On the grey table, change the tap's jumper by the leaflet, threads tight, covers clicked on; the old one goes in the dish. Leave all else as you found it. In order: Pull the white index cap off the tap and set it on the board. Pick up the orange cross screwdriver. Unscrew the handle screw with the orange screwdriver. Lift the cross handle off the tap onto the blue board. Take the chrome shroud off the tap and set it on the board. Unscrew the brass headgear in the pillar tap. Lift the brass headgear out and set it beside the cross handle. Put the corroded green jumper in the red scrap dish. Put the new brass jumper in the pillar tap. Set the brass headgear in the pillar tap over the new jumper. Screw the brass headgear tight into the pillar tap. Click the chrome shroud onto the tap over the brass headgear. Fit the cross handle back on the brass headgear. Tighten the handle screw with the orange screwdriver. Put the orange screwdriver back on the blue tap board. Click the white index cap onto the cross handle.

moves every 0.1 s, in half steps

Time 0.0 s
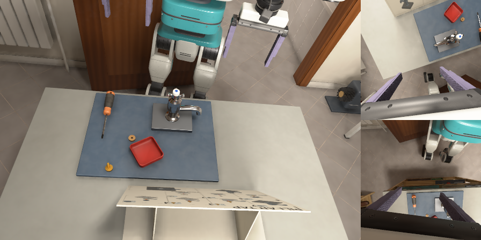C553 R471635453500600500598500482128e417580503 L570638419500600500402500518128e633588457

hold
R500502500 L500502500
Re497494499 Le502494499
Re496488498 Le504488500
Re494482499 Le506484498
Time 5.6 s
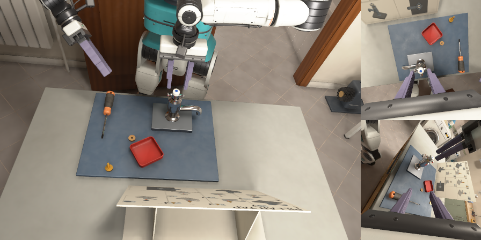C553 R460661410562561452502437422060e382602506 L516658401500600500400500499042e591583404

R512548478495556448500
R503548482498556452500
R495548484499556453500e504542488
R490548488500558455500e507552477
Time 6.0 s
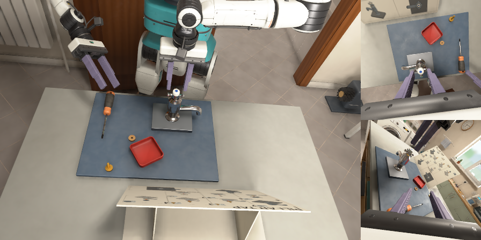C553 R461671406554537425447445435060e382609507 L516658401500600500400500499042e591583404

R486550490500558455500e511558462
R485546491499560451500e519570452
R485544495498560449500
R487540501498558449500
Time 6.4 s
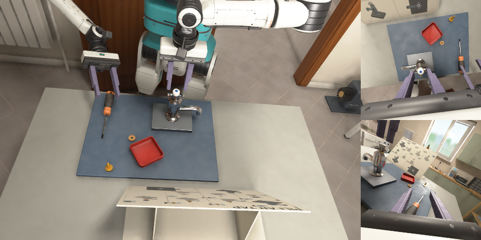C553 R458682404526521406409473469060e386625498 L516658401500600500400500499042e591583404

R488536508497554454500
R489526509497540466500
R494514509499524479500
R496506505499512491500
